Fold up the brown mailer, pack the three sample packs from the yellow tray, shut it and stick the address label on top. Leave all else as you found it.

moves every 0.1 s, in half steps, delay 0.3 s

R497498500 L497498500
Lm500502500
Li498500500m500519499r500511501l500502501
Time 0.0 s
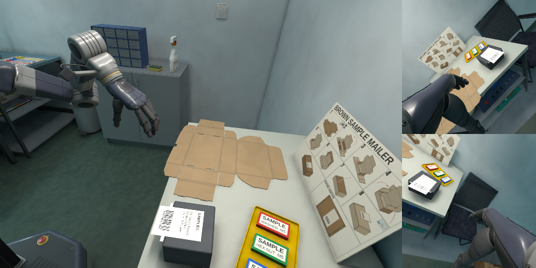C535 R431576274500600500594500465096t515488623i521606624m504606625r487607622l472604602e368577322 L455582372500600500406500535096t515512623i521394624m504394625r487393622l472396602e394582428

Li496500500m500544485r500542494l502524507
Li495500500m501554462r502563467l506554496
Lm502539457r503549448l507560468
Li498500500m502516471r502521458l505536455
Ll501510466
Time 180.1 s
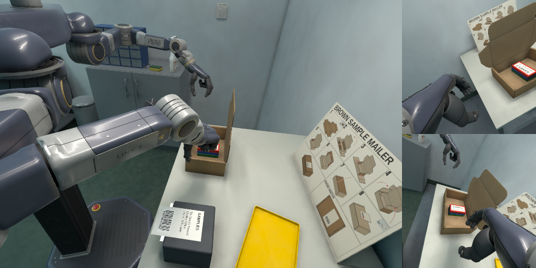C535 R502595363495598518564490576051t515514625i524580625m506580625r490540566l479539559e440546274 L506594470502596471401507515042t515482624i524425625m506425625r490460567l478461559e409543523

R499494498514532507500 L477494507486468499500
R499496498514532507500 L477496507483468499500
R500494500515532508500 L477496509483468499500
R499494498515532508500 L478496508485470497500
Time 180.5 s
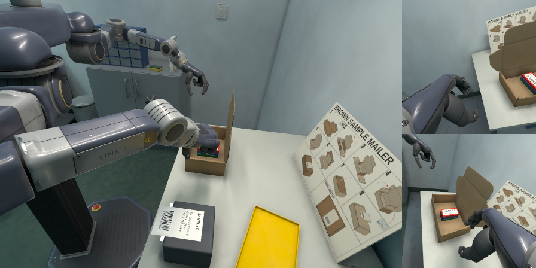C535 R503594363495595530581486557051t515514625i524580625m506580625r490540566l479539559e434543273 L502593472512592462401509491042t515482624i524425625m506425625r490460567l478461559e401538523

R499494498515532506500 L477496507485470497500e472502498
R499496498515532506500 L475496505483468499500
R499496498515532508500e493508498 L475494505483468499500
R500494500515532508500 L478494505483468499500
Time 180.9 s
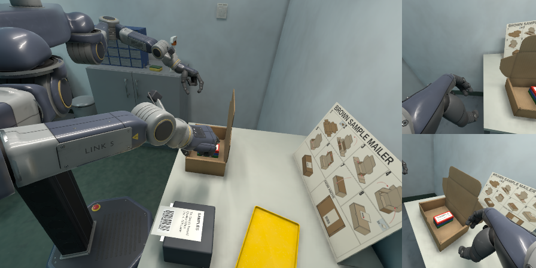C535 R503593363499591541593486534051t515514625i524580625m506580625r490540566l479539559e431539273 L498592474523586455406508467042t515482624i524425625m506425625r490460567l478461559e393536523

R500494500515534508500 L480496507484468500500
R499494498515534508500 L478496505486470499500
R499496498515532508500 L483496504487476498500
R499496498515532508500e501548502 L490498501
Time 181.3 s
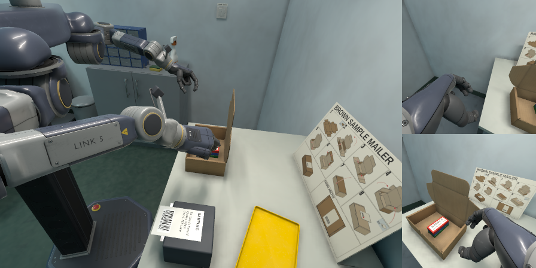C535 R503592364505586551599489509051t515514625i524580625m506580625r490540566l479539559e429541272 L493591475536580452417503444042t515482624i524425625m506425625r490460567l478461559e385543523

R498494501514532507500
R498494501514532507500
R498496501512526505500
Re507510502
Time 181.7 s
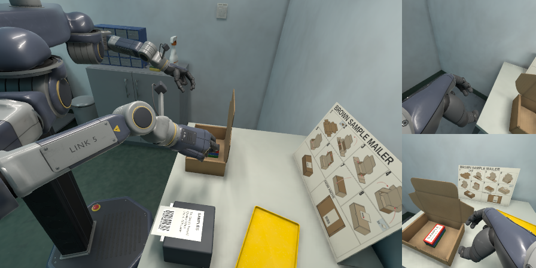C535 R504591364514580558598495483051t515514625i524580625m506580625r490540566l479539559e428552272 L491590476543576452426500433042t515482624i524425625m506425625r490460567l478461559e381550522

L497498500
R499500498
hold
B500502496
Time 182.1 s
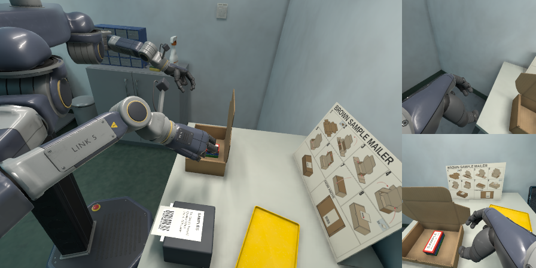C535 R504590364520577561595500469051t515514625i524580625m506580625r490540566l479539559e430559273 L491590475543576452426500433042t515482624i524425625m506425625r490460567l478461559e381550522

B501509484
B503519467
B505528451
B506533441
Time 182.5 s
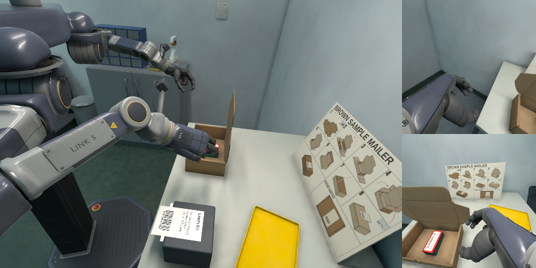C535 R504590363521577561595500468051t515514625i524580625m506580625r490540566l479539559e429559273 L492590475542577452425500434042t515482624i524425625m506425625r490460567l478461559e382550523

B507536436
B507536435
B506533440
B505527450
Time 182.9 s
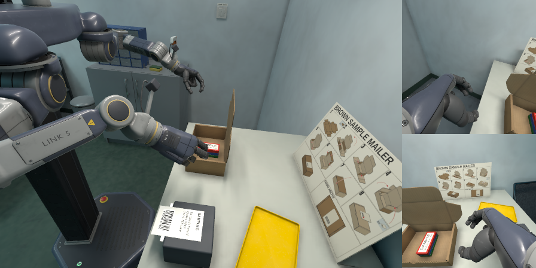C535 R498590359530577557589500454051t515514625i524580625m506580625r490540566l479539559e413559279 L503590471534576446416500446042t515482624i524425625m506425625r490460567l478461559e399550533

B504520465
B502511482
hold
hold
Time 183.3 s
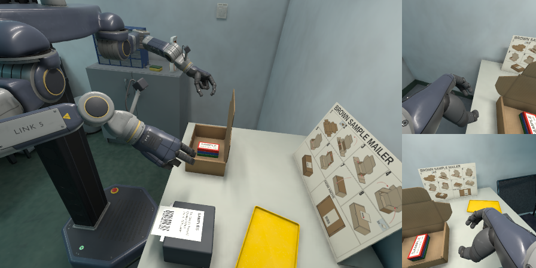C535 R491590355539577551580500440051t515514625i524580625m506580625r490540566l479539559e392559291 L515590464525576440408500461042t515482624i524425625m506425625r490460567l478461559e425550543

hold
hold
hold
R538498480507488496500t500505500i500495500m500495500 L518500506490512498500t500495500i500504500m500505500
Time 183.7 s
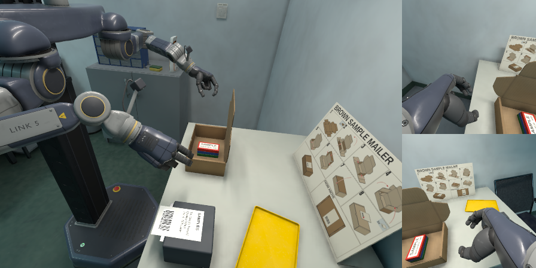C535 R490590354540577550579500438051t515514625i524580625m506580625r490540566l479539559e388559294 L516590463524577440407500463042t515482624i524425625m506425625r490460567l478461559e429550545

R574498458516476491500t500512500i500488500m500488500 L536498509482524497500i500509500
R587498460521474488500t500512500i500488500m500488500e532468491 L549496503479528494500t500495500i500504500m500505500
R586498477521474488500t500502500i500499500m500499500 L553496489478526493500t500496500i500504500m500505500e532506494
R581498502521476488500t501507498i499496499m500496498r500500499l500500499 L555500469476524494500t500496500i500503500e546564487
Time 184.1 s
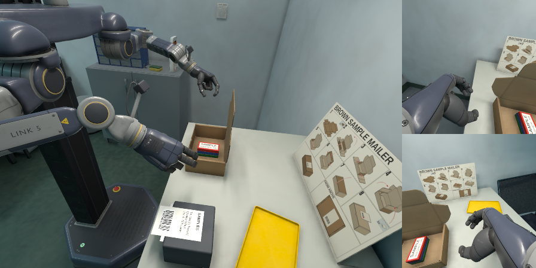C535 R495590351538574556582501443045t515516625i524577626m506577626r490540566l479539559e389558294 L518590463520573435405499469037t515479624i524427625m506428625r490460567l478461559e429549545

R578500523521476488500t500501500i500498500m500498500r501500500l500500501 L554502452475524495500t500499500i499500500m500501500e556598476
R575504539521474488500t500507499i500494499m500495499r500500499l500500499 L553504442476524497500t500493498i499503499m500503499r500500498l501500499e564606461
R568506540521476490500t501511498i500494499m500494499r500500497l500500497 L547506441479522497500t500497499i500501500m500501500r500500499l501500500
R539504525513486494500t500501500i500499500m500499500r499500500l501500500 L527504461487514498500t500492498i500504499m500504499r500500498l500500499
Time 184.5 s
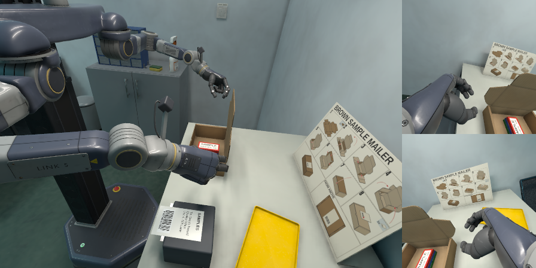C535 R514589350530561573592501461027t515526624i523568625m506568625r490540566l479539559e399554292 L530590458509560421401499489026t515474625i524433625m506433625r490460567l478461559e435552544

R511500509t500504499i500498500m500498500r500501500l501500500 Lt501488497i500506499m500506498r500500497l500500497
Rt499494502i500503501m500503501r500500502l500500502 L496496501t500503501i500499501m500499501r500500501l500500501
Rm500502501
Ll500500502
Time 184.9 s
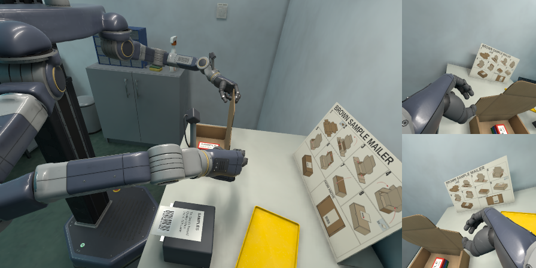C535 R525590357522550584597500475016t516532623i524564625m506564624r490540565l479539558e413571297 L539591448498550413400500502016t515468623i523436624m506436624r490460565l479460558e446571536

hold
R500502500 L502500499
L500500500
R497500500
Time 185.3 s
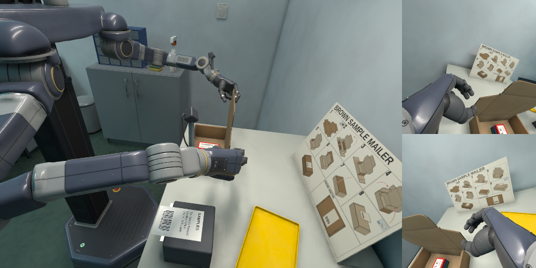C535 R525590357522550584597500474023t515528625i523566626m506566625r490540566l479539559e413571297 L538590448499550413400500502022t515472624i523434626m506435626r490460566l479461559e446571536

L497500500
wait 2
L499498498
Le498528488
Le496550480
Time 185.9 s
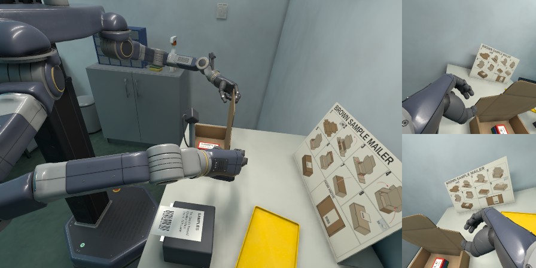C535 R525590357522550584597500474023t515528625i523566626m506566625r490540566l478539560e413572297 L538591448499550413400500502023t515472624i523434626m506435626r490460566l479461559e447571535

Le495556475
Le496546477
hold
hold
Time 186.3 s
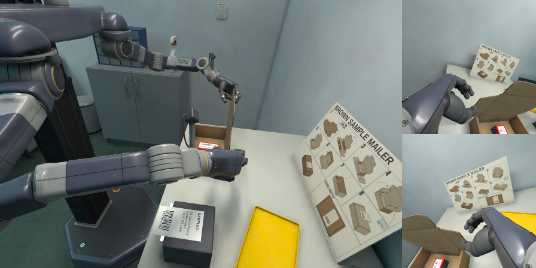C535 R525590357522550584597500474023t515528625i523566626m506566625r490540566l478539560e413572297 L538591448499550413400500502023t515472624i523434626m506435626r490460566l479461559e446576533

hold
Re502514506
R498498501e502536514
Re502550521
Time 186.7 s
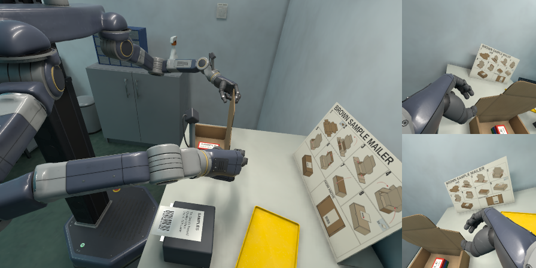C535 R525590357522550584597500474023t515528625i523566626m506566625r490540566l478539560e413572297 L538591448499550413400500502023t515472624i523434626m506435626r490460566l479461559e445582530

Re505552525 L498498501
Re505540522
hold
hold
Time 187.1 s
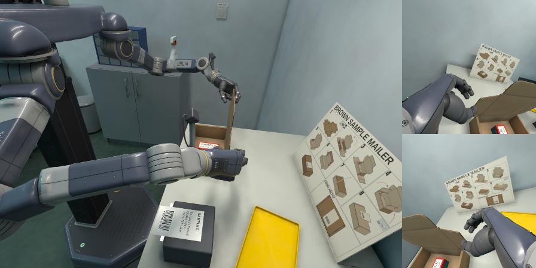C535 R525590357522550584597500474023t515528625i523566626m506566625r490540566l479539560e413578300 L538591448499550413400500502023t515472624i523434626m506435626r490460566l479461559e446582530

hold
R501500517 L496500483
R504500533 L492500465
R505498540 L491498458
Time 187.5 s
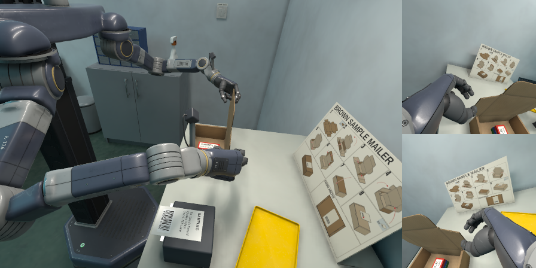C535 R525590357522550584597500474023t515528625i523566626m506566625r490540566l479539560e414583302 L538591448499550413400500502023t515472624i523434626m506435626r490460566l479461559e446582530

R505498537 L495498463
R502498524 L495498475
hold
hold
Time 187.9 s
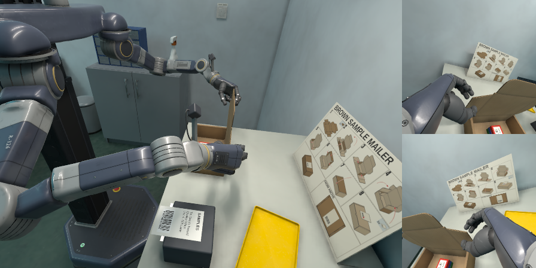C535 R526590364522550584597500474023t515528625i523566626m506566625r490540566l479539560e416583303 L537591441498550413400500502023t515472624i523434626m506435626r490460566l479461559e448582530

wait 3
R496498501 L496498501
hold
hold
R497498500
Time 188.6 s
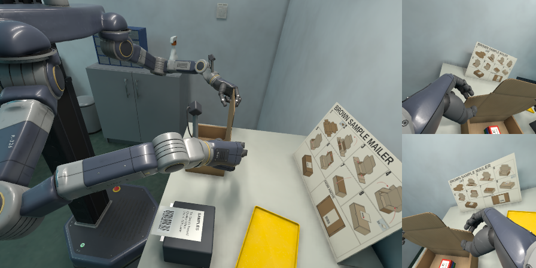C535 R527590366522550584597500474023t515528625i523566626m506566625r490540566l479539560e417583303 L537591439499550413400500502023t515472624i523434626m506435626r490460566l479461559e449581529

hold
Rt500506500i500495500m500495500 Lt500496500i500505500m500505500
Rt500507500 Lt500495500
Rt500507500i500494500m500494500 Li500506500m500506500
Rt500506500i500494500m500494500 Lt500496501i500506500m500506500
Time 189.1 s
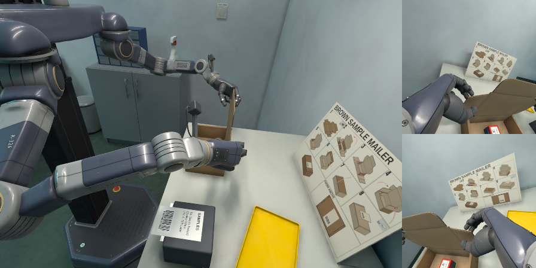C535 R526590366522550584597500474023t515528625i523566626m506566626r490540566l479539560e417583303 L537591439499550413400500502023t515472624i523434626m506435626r490460566l479461559e449581529

Rt500506500i500494500m500494500 Lt500497501i500506500m500506500
Rt500506500i500494500m500494500 Lt500496500i500506500m500506500
Rt500506500i500494500m500494500 Lt500493499i500506499m500500499
Rt501507498i500497499m500497499
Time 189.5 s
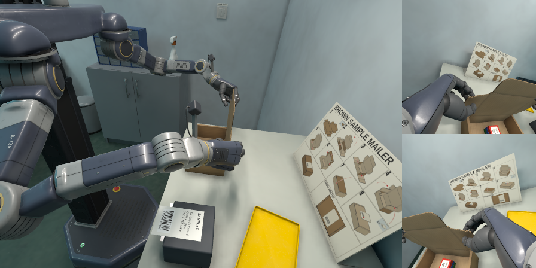C535 R526590366522550584597500474006t515537625i524558626m506558626r490540566l479539560e417583303 L537591439499550413400500502009t515467625i524442626m506442626r490460566l479461559e449581529

Rt502515494i498495497m499494496r500500498l500500498 Lt500497500i500502500
Rt503523489i497491495m499490493r500500497l501500497 Lt500493497i499505498m500506498r500500499
Rt503524489i498490495m499489493r500500497 Lt501485494i497509496m499510497r500500497l500500497
Ri498489496m499488494r500500497l501501497 Lt502479490i497513494m499512495l501500497
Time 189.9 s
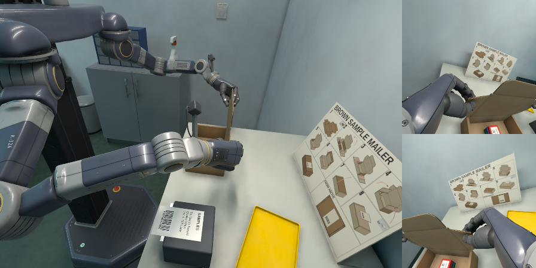C535 R526590366522550584597500474000t515540625i524554626m507555626r490540566l478539559e417582303 L537591439499550413400500502001t515462625i524447626m506444625r490460566l479461559e449581529

Rr500500497 Lr500500497
Rr500500497l500500498 L498498501i497511495r500500497l501499498
Rr500500497l500500498 Ll500500498
Lr499500497l500500498
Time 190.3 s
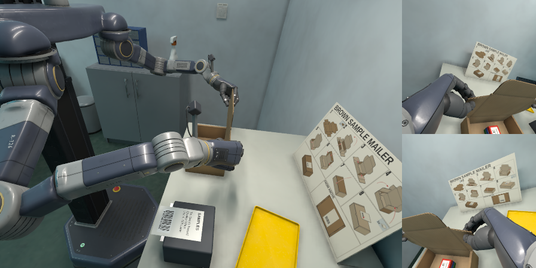C535 R526590366522550584597500474000t515542624i523554625m506555625r490540562l479540556e417583303 L537591439499550414400500502000t515461624i525449625m507447625r491460563l479461557e449581529

Rr500501497l500501498 Ll500500498
R497498500500502500500 L498498501500496500500r500499497l500499498
R494500500500514500500 L494498502500484500500
R488500502500528500500t503522490r500501499l500501499 L490500501500472500500r500499498l500499498
R485500504498532501500 L486500499500468500500
R488500505500534500500e490536519 L486500499500468500500e484538485
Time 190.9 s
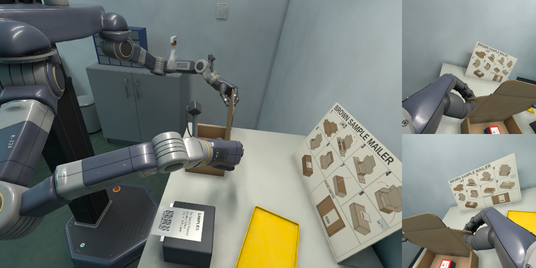C535 R527590366523550583596500474000t515541624i523554625m506555626r490541557l478541552e417583303 L537591439499550413400500501000t515461624i524449625m507447624r490460559l479460553e449581529

R491500505500534500500m499487493r499502499 L490500498500468500500t503480492r500499499l500499499e484558469
R491498505500534500500 L492498496500466500500e488568455
R490498506500536500500 L489498496500466500500e490568448
R488500508500536500500 L488500495500466500500t504480492m498512494r499499499e492562444
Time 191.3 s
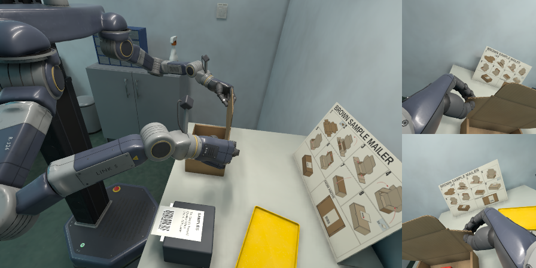C535 R525590366541550576588500453000t514542624i523553625m506555626r490541557l478541551e413586304 L535591439519550416402500479000t515460623i524449625m507447625r490459557l478459551e445584530

R486500512500534500500 L484500493500466500500e498554442
R483500514500534500500 L479500491500466500500e502546441
R481500518500534500500 L477500488500464500500t505481492m499514492e508540441
R480500522500534500500t505521491m501485491 L476500484500466500500e516530442
